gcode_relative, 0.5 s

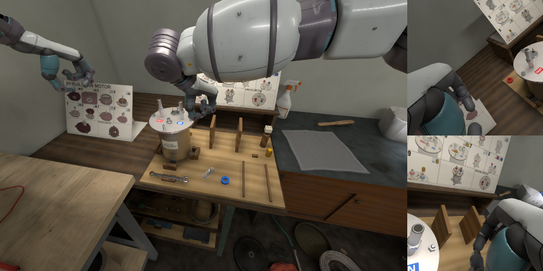R 686 109 273, 1 0 -100, 74 -67 1, 0, tips 24 43 132, 28 71 135, 9 56 78. L 629 511 372, 0 1 -100, -98 20 0, 11, tips 24 -36 133, 26 -80 135, 9 -54 93. Base. Head 11 40. Camera 226 17 579, 76 14 -64, 19 -98 0

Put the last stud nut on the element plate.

T1 G91 G1 X-29.2 Y97.2 Z34.3 A0.2 B0.0 C-12.2 S0.0
T2 G91 G1 X0.0 Y0.0 Z0.0 A0.0 B0.0 C0.0 S10.6
